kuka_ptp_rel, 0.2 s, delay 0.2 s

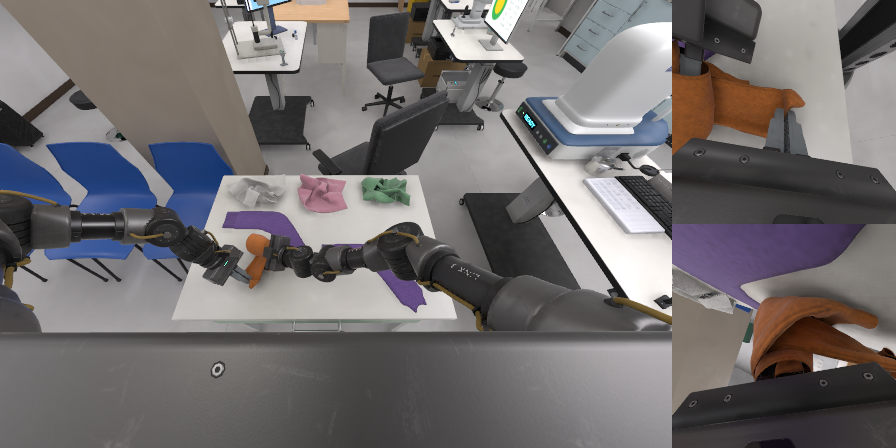R joints 49 -12 -122 55 21 -16 -142, 470 266 852, 43 82 -39, -83 19 -53, 4. L joints 71 53 -121 104 -36 3 24, 358 291 844, -15 -42 -90, -94 34 0, 3. Torso joints 872. Base. Camera 119 0 1553, 53 0 -85, 0 -100 0

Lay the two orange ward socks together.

R: PTP_REL {A1 0.01, A2 0.04, A3 -0.01, A4 0.06, A5 0.03, A6 -0.01, A7 -0.01}
R: GRIP(5.7)
L: PTP_REL {A1 2.30, A2 -0.28, A3 0.13, A4 -0.25, A5 -2.81, A6 1.70, A7 -0.13}
L: GRIP(2.0)
